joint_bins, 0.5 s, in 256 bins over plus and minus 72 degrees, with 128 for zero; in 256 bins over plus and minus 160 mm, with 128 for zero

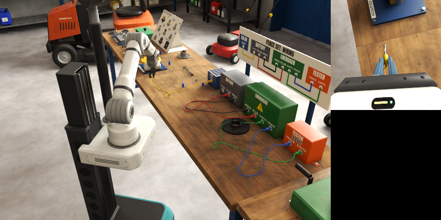R joints -94 52 74 21 32 -41, -28 741 889, -21 37 -90, 87 49 0, 12. Torso joints 495. Base. Camera 608 -1095 1801, -24 82 -53, 96 26 -5

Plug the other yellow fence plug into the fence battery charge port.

138 108 155 113 115 162 1 128 128 128 128
